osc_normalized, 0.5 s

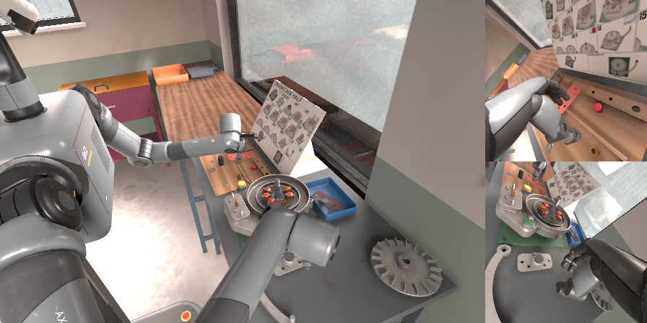R 533 -252 133, 1 -2 -100, 66 75 -1, 30, tips 17 24 123, 26 70 125, 6 70 124, -13 41 66. L 553 305 89, -4 3 -100, -44 -90 0, 63, tips 17 -7 124, 27 -86 125, 6 -86 125, -13 -40 67. Base. Camera 286 -575 702, 24 78 -58, 93 -35 -8

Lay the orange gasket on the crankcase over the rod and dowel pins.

[0.000, 0.000, 0.000, 0.000, 0.000, 0.000, 0.37, 0.000, 0.000, 0.000, 0.000, 0.000, 0.000, 0.000, 0.000, 0.000, 0.000, 0.000, 0.000, 0.058, 0.498, -0.150, -0.005, 0.040, 0.467, -0.32, 0.000, 0.000, 0.000, 0.000, 0.000, 0.000, 0.000, 0.000, 0.000, 0.000, 0.000, 0.000, 0.000, 0.000, 0.000]
